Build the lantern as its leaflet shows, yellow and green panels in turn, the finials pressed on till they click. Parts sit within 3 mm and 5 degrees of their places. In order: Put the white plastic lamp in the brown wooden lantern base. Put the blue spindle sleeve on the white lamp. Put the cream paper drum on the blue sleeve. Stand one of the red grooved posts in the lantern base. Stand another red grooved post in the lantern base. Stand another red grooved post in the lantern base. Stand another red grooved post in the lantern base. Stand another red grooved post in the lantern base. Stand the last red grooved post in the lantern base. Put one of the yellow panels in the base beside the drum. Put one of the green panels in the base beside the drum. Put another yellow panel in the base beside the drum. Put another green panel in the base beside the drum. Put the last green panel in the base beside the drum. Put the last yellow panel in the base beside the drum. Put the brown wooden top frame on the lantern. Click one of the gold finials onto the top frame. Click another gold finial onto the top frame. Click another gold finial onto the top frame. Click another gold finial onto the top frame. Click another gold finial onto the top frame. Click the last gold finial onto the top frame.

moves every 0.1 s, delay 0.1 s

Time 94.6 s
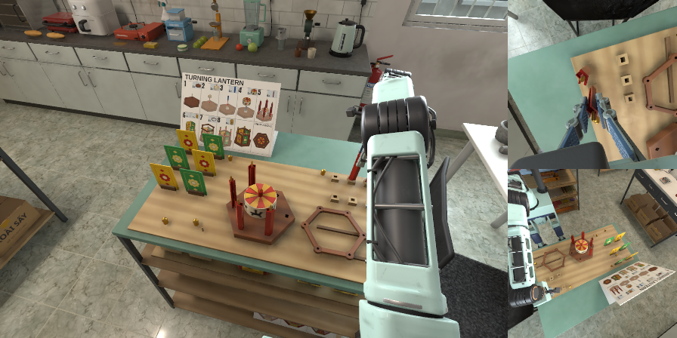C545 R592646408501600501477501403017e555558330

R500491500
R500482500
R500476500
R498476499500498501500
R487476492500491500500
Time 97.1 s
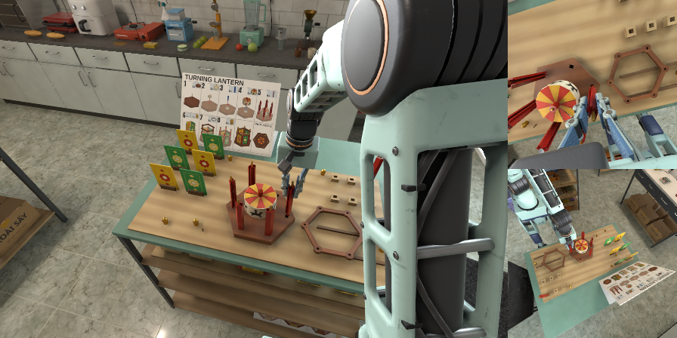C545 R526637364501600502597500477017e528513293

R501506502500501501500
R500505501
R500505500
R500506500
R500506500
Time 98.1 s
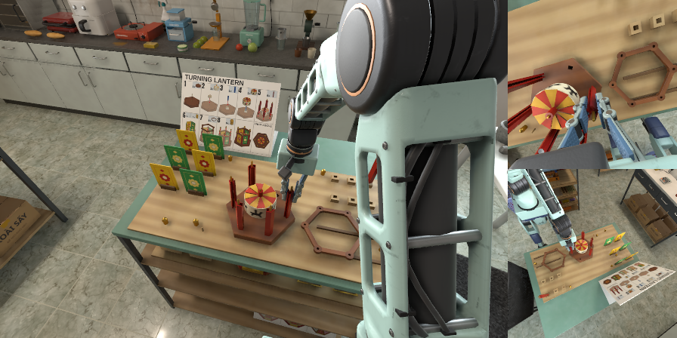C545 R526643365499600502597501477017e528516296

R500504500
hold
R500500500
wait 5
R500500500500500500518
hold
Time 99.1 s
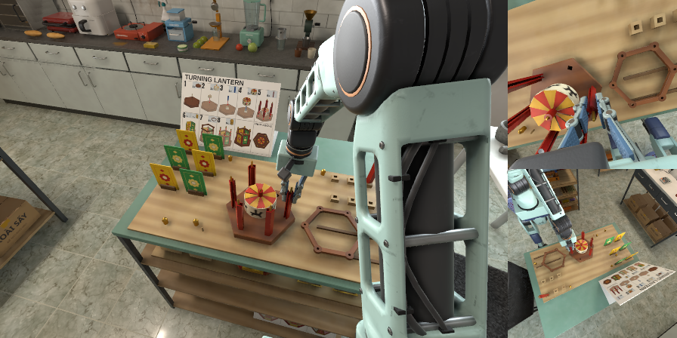C545 R526644365499600502597501476017e528516297

hold
hold
hold
hold
R500492500
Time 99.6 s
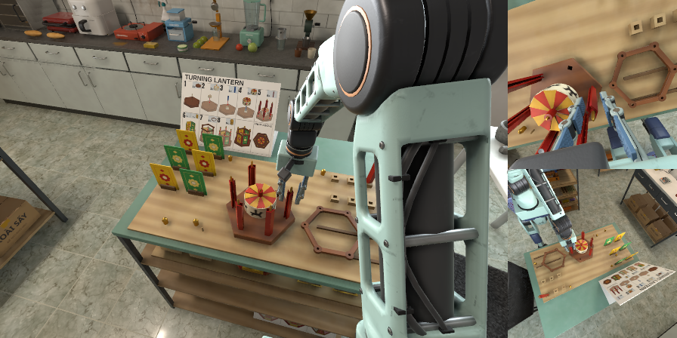C545 R526644365499600502597501476035e528516297

R500476500
R502459500
R504446501
R514450506500506500505
R534470516499519500500
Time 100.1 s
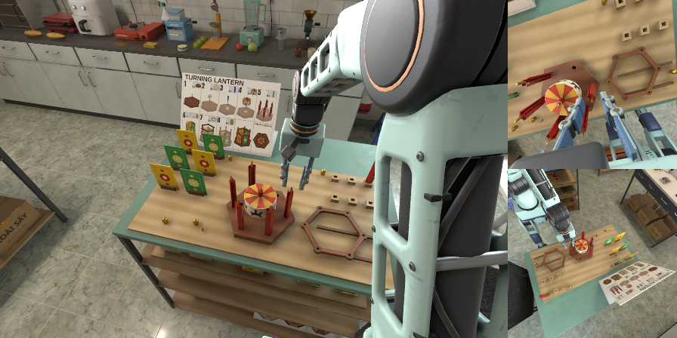C545 R529622366500600503596501473038e531510287

R551490525499529501500
R558501529499533501500
R559504529499533500500
R558504528500533499500
R558504528500532499500
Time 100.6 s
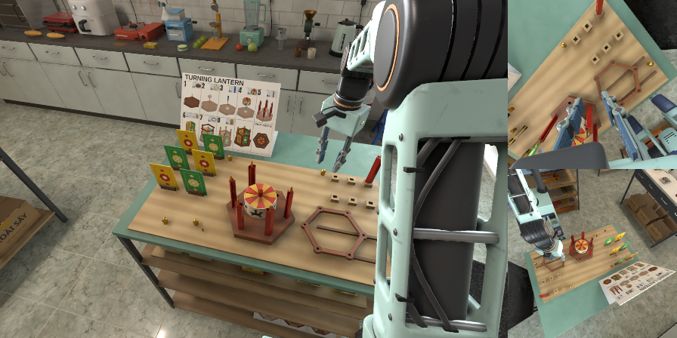C545 R558620381500600501565501424040e537518301

R559504528500532500500
R559505529501533500500
R558505528501532499500
R558504528501532499500
R556504527501530500500
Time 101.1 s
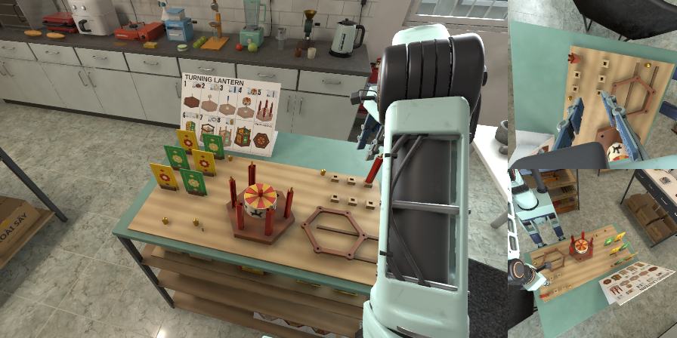C545 R590622396500600500509500400040e551537319

R549506524501527500500
R535512517501519500500
R520515510501511499500
R509510505501505499500
hold
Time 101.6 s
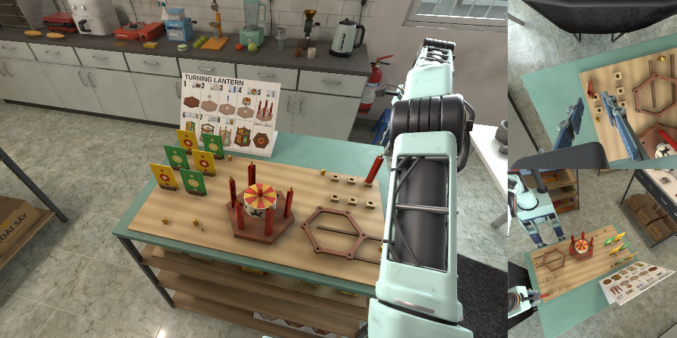C545 R606628404500600500477500403040e564556326

hold
hold
R500506501
R501514501500499500500
R500521501
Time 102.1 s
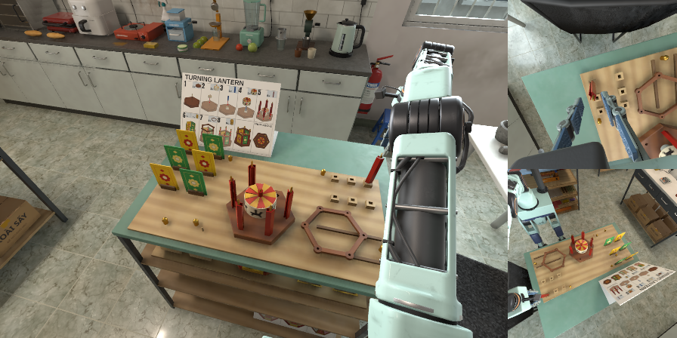C545 R607631405501600501478501403040e564557327

R500524500
R500526500
R500525501
R499523500
R499520500
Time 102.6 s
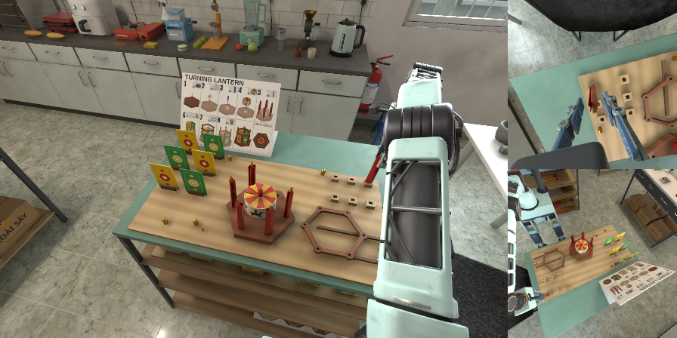C545 R607644404501600500478501402040e564560328

R500512500
hold
hold
R500499500500500500468
hold
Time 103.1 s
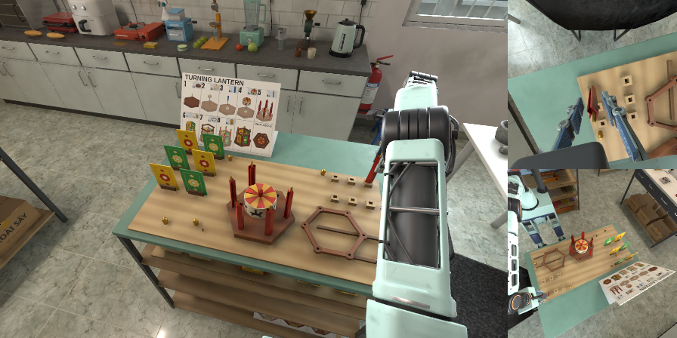C545 R607647405501600501478501402040e564561329

hold
hold
hold
hold
hold
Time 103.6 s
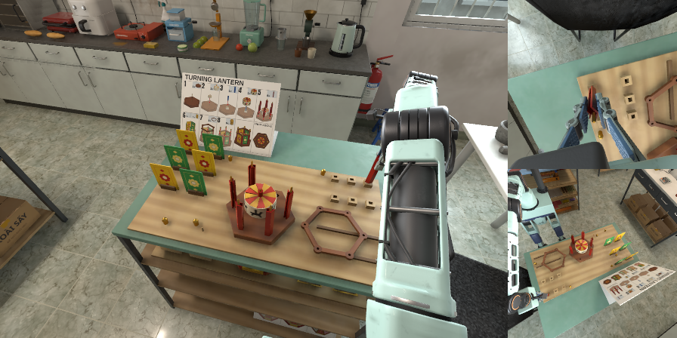C545 R607647404501600500478501402017e564561329

hold
R500491500
R500482500
R500476500
R498476499500499500500
R489476498500491500500
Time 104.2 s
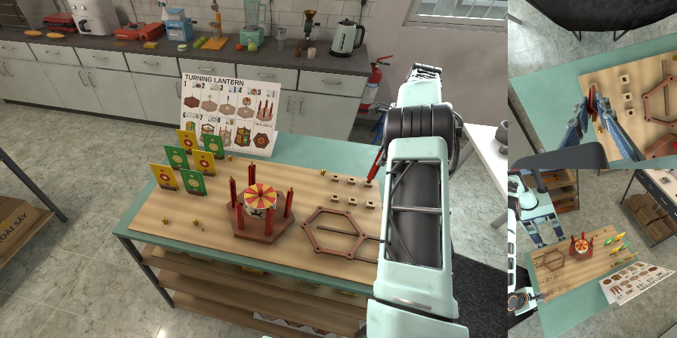C545 R606639405501600501478501402017e563558327

R478478496500481500500
R465486493499471500500
R458495491499465500500
R454500490500462500500e470471489
R454500490500461500500e473474488
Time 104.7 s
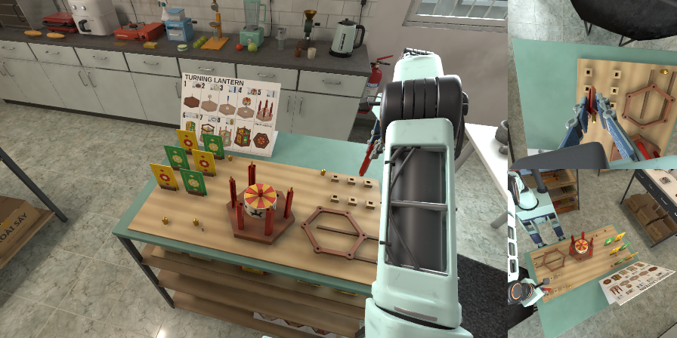C545 R590632401500600501526501403017e551542322

R454500490499461500500
R454500491499461500500
R455500490499461500500
R455499490500461500500
R454500491500461500500
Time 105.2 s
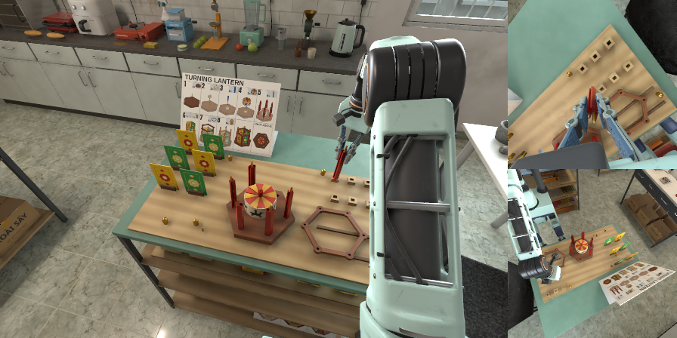C545 R565632395501600501585500447017e541531314

R455500491500461500500
R454500490499461500500
R455499490499462500500
R454500490500461500500
R456500491500461500500
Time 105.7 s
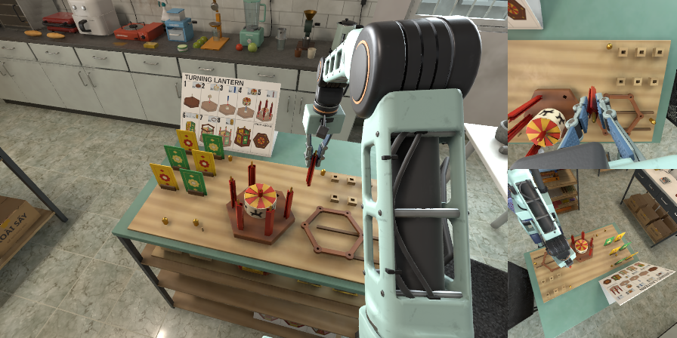C545 R540632390501600501598499518017e535525309

R456500491500462500500
R459502492500464501500
R470509494500475501500
R483515496499486500500
R493512499
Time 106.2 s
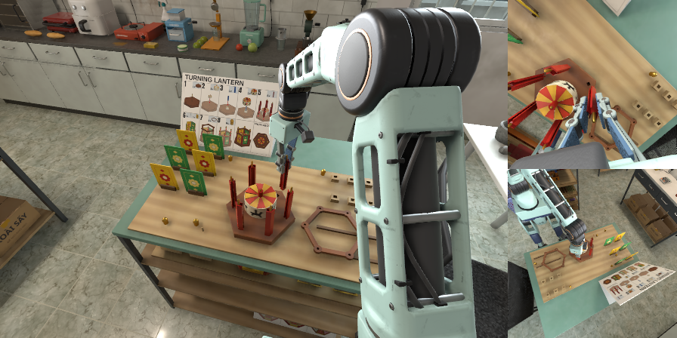C545 R520635385501600501571499571017e532524308

R498504500500499501500
hold
R501499500501500500500
hold
R500500500
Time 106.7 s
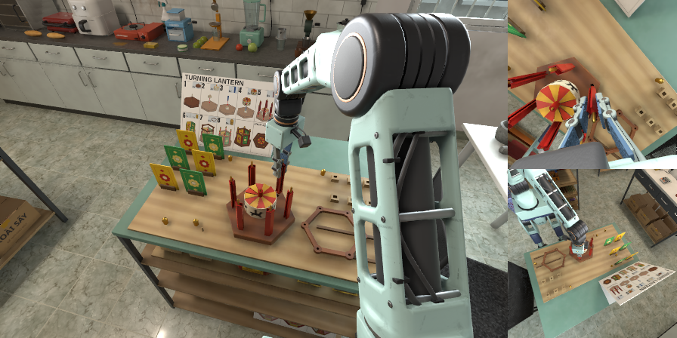C545 R519637385500600501568499573017e532524308

hold
R499502500
R498504501499500500500
R497505502
R497505502
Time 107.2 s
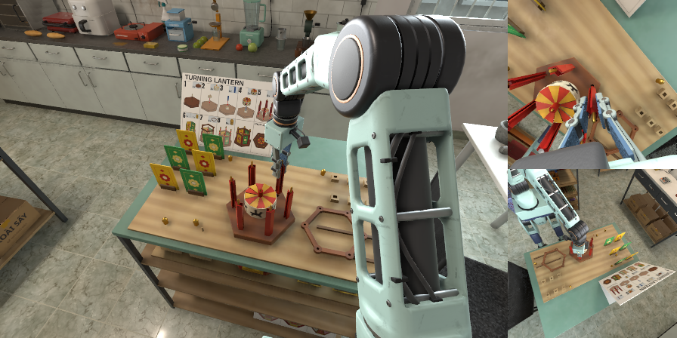C545 R518638386500600500568499573017e532526309

R499505500
R500505500
R501506500
R500506500
R500506500
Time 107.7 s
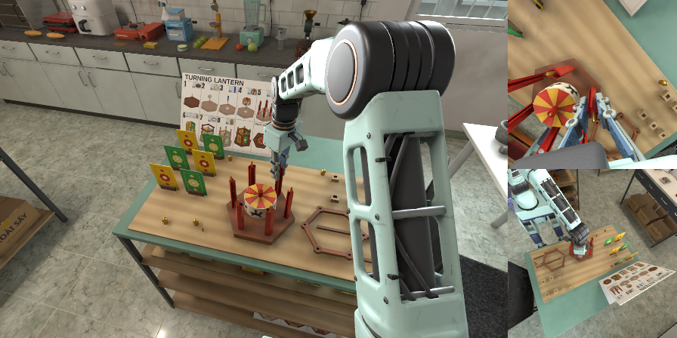C545 R518641386500600500568500573017e531527310

R500506500
R500506500
R500505500
R500505500
hold
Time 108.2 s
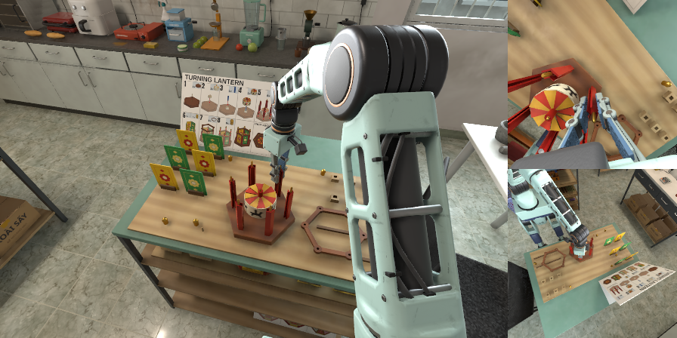C545 R518644386500600500568499573017e531528312

hold
R500501500500500500518
hold
hold
hold
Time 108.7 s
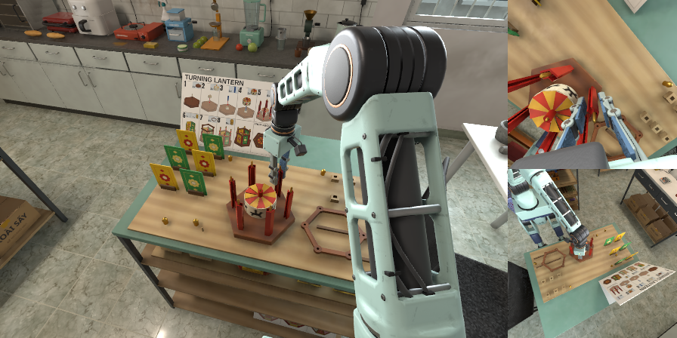C545 R518644386500600500568499573035e531528312

R500498500
R500488501
R500475501
R501462500
R500455499
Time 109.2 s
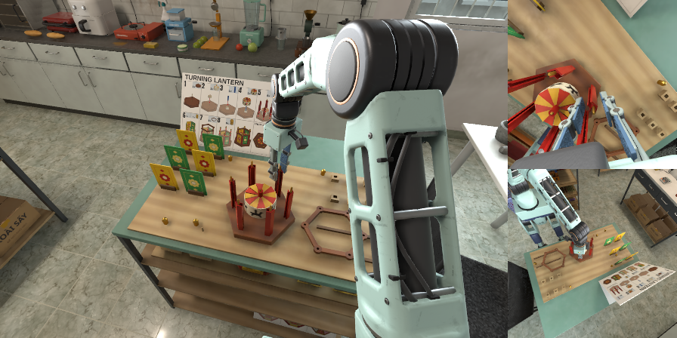C545 R518634386500600501568499573035e532525308

R500459499
R500470500
R500485501
hold
hold
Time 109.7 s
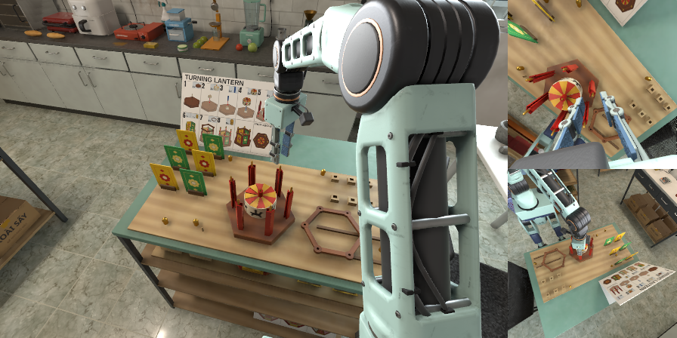C545 R518621386500600501568499573035e532521304

hold
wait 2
B500502500
B500505500
B500508500
B500510500
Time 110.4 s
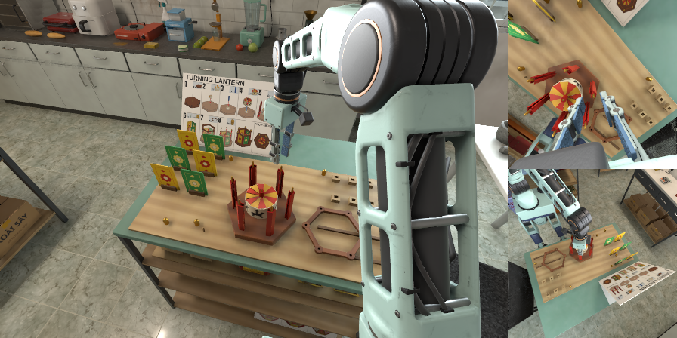C545 R518621386500600500568499573035e532521304

B500513500
B500515500
B500517500
B500520500
B500522500
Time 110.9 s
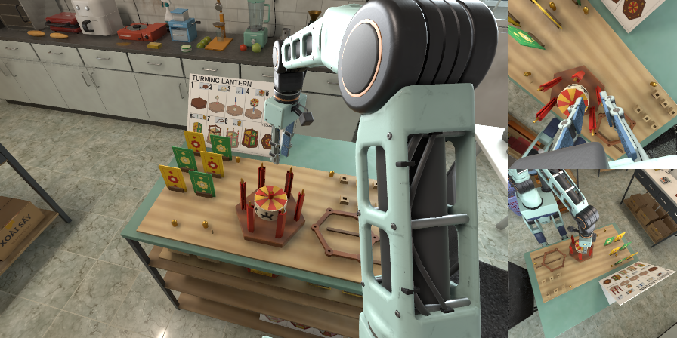C545 R518621386500600500568500573035e532521304

B500524501
B500526501
B500529500
B500530500
B500532500
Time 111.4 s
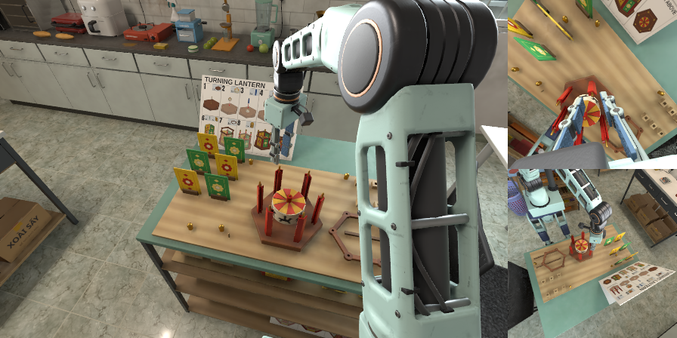C545 R518621386500600500568499573035e532521304

B500533500
B500535500
R499500500 B500535501
B500537501
B500538500
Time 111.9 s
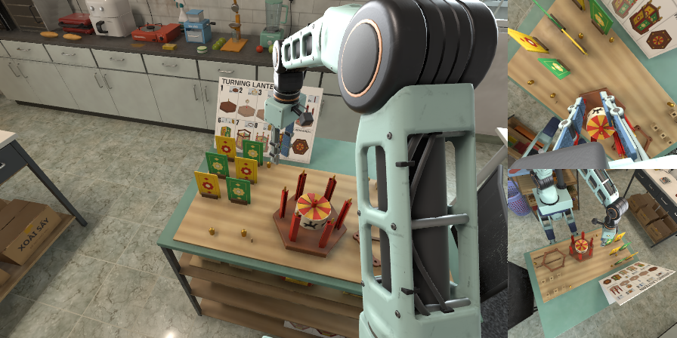C545 R518621386500600500568499573035e532521304

B500538500
B500538500
B500539500
B500540500
B500540501
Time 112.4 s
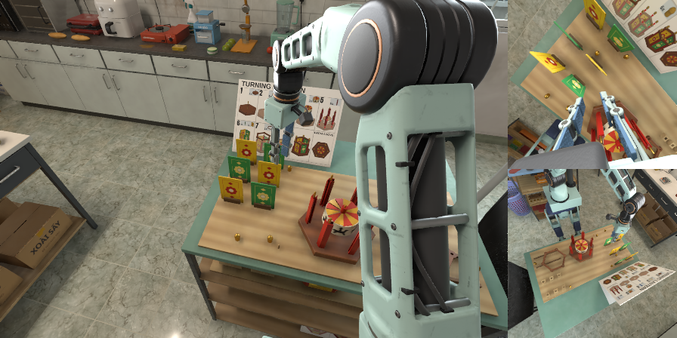C545 R518621386500600500568499573035e532521304

B500540501
B500539500
B500539500
B500538500
B500537500
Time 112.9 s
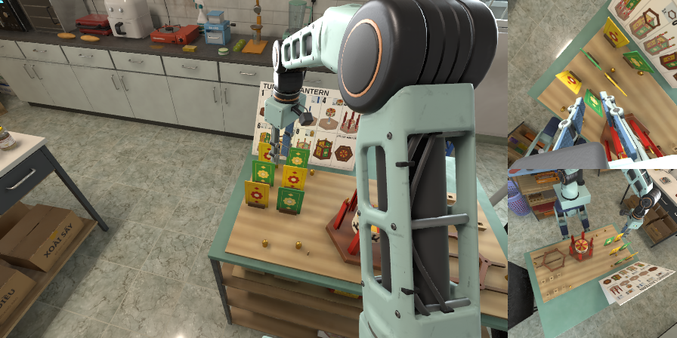C545 R518621386500600500568499573035e532521304

B500536501
B500535501
B500534500
B500533500
B500531500
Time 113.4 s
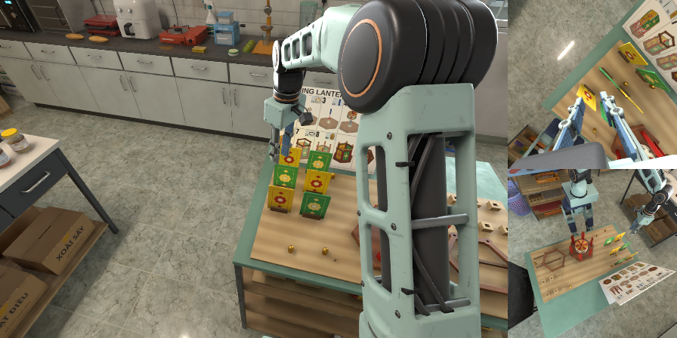C545 R518621386500600500568499573035e532521304

B500529500
B500527500
B500525500
B500523501
B500521501
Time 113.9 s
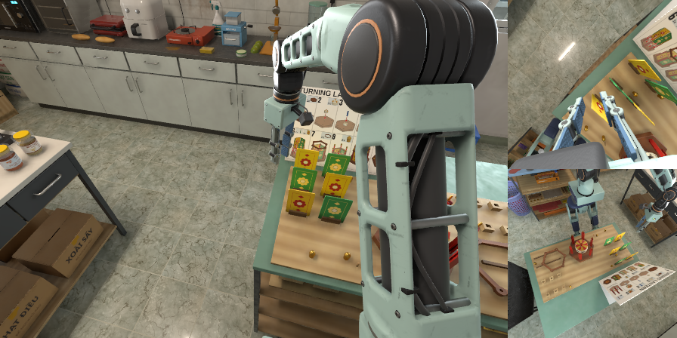C545 R518621386500600500568499573035e532521304

B500519500
B500516500
B500513500
B500511500
B500509500
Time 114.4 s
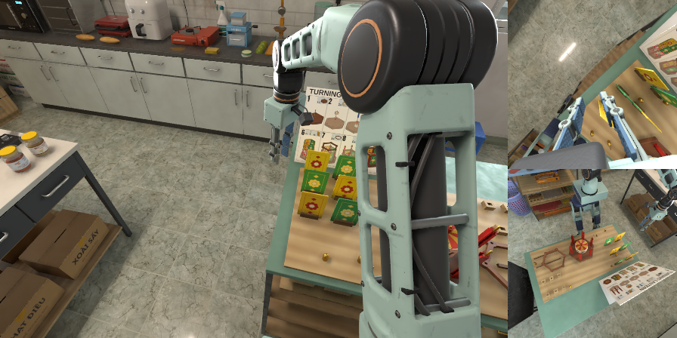C545 R518621386500600500568499573035e532521304

B500506500
B500503500
hold
hold
R512505493500494500493
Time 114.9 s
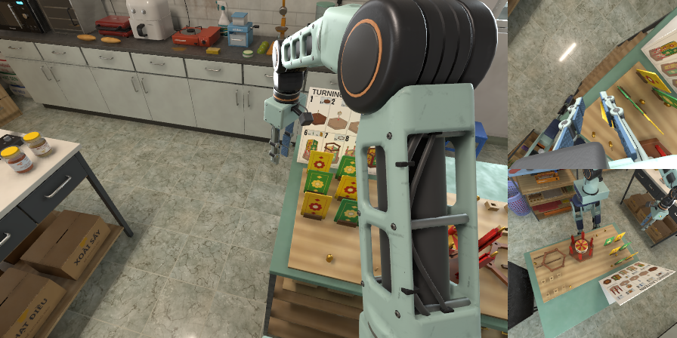C545 R518621386500600500568499573035e532521304

R526510485500487500500
R538514478500481500500
R544518473500477500500
R547520472500476500500
R544520474500477500500
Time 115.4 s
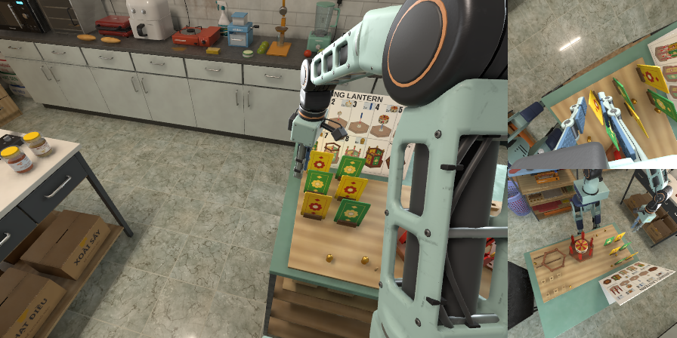C545 R538629374500600501538499592028e543516298

R531522481500484500500
R516522490500492500500
R505515497
R501505500
hold
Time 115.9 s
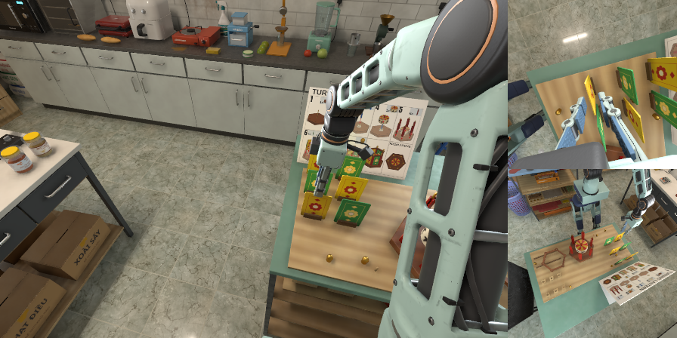C545 R547638369500600501523499597028e548516297

hold
R499507497
R499514494
R499519495
R500520498
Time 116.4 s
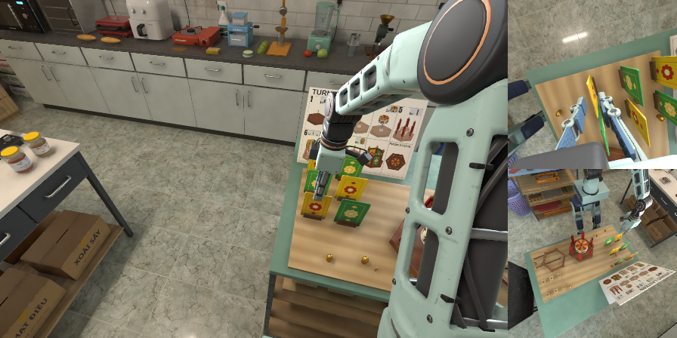C545 R547643367500600501524499597028e548517299

R500519500
R500516500
R500509500
hold
hold
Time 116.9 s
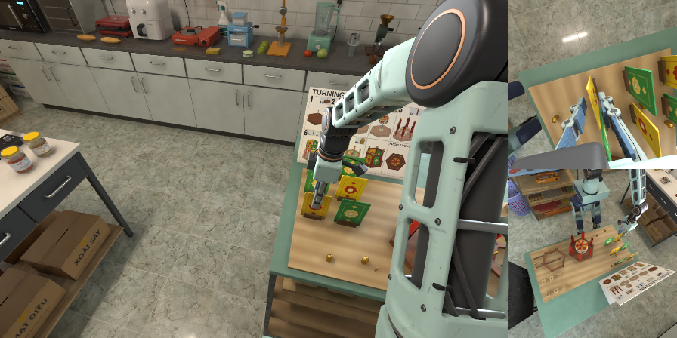C545 R547650367500600501524499597028e548520302

R500500500500500500472
hold
hold
hold
hold
hold
